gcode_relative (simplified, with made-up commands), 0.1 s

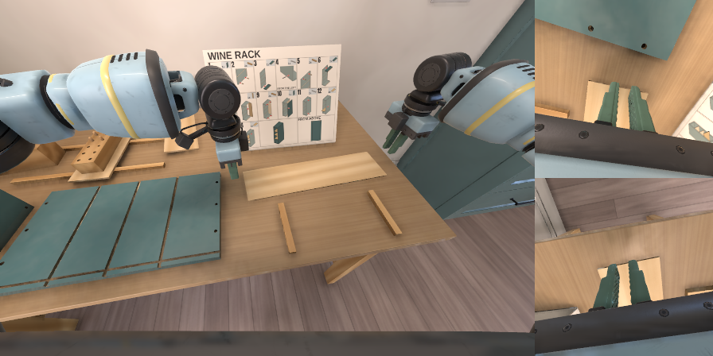R 650 -375 64, 0 0 -100, -97 -22 0, 14. L 546 90 68, 0 0 -100, 97 23 0, 15. Base. Head 0 50. Camera 228 0 421, 64 0 -77, 0 -100 0

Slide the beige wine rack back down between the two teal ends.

T1 G91 G1 X0.0 Y-0.1 Z-1.0 A0.3 B0.0 C0.0 S14.4
T2 G91 G1 X0.0 Y-0.5 Z-1.5 A0.0 B0.0 C-0.2 S14.7
